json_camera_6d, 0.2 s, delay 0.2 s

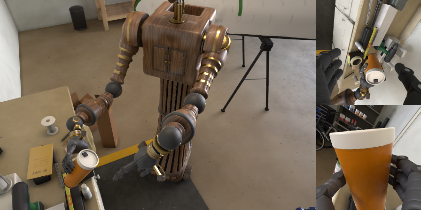R -323 262 984, 33 73 -60, -76 -18 -63, 69, tips 0 -46 144, 23 42 146, 0 41 146, -23 39 147. L -104 249 865, -61 62 50, -62 2 -78, 104, tips 0 62 145, 23 -60 147, 0 -60 147, -23 -59 147. Camera 1165, 1 -71 -70
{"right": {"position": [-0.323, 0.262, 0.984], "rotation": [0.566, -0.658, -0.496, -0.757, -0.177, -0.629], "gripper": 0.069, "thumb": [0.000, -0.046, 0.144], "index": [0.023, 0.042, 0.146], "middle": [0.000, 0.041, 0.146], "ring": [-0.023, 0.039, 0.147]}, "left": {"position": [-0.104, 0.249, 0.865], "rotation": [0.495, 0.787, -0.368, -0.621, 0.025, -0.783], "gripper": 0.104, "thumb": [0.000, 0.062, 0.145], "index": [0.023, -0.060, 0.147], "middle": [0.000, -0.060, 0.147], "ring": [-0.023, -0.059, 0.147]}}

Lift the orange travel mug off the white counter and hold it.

{"right": {"position": [-0.233, 0.318, 0.950], "rotation": [0.596, -0.623, -0.507, -0.667, -0.033, -0.744], "gripper": 0.055, "thumb": [0.000, 0.004, 0.127], "index": [0.023, 0.012, 0.141], "middle": [0.000, 0.011, 0.140], "ring": [-0.023, 0.010, 0.140]}, "left": {"position": [-0.103, 0.248, 0.864], "rotation": [0.495, 0.787, -0.369, -0.620, 0.021, -0.785], "gripper": 0.104, "thumb": [0.000, 0.062, 0.145], "index": [0.023, -0.060, 0.147], "middle": [0.000, -0.060, 0.147], "ring": [-0.023, -0.060, 0.147]}}
